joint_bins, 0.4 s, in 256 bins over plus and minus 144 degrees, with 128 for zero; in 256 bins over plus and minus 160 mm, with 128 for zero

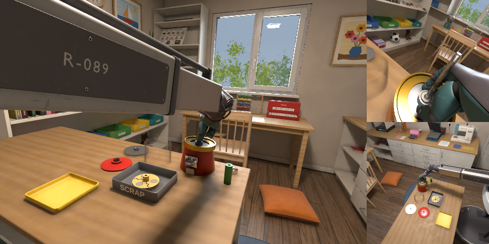R joints 14 81 211 33 -53 -30, 812 -84 120, -3 28 -96, 99 13 1, 30, tips 15 24 122, 24 68 123, 6 70 123, -8 29 64, -17 31 56. Torso joints 701. Base. Camera 82 -237 380, 93 28 -24, 30 -95 4

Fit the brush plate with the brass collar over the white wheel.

128 129 126 128 127 129 119 128 125 128 127 134 128 128 132 128 127 129 135 127 128 134 128 128 128 128
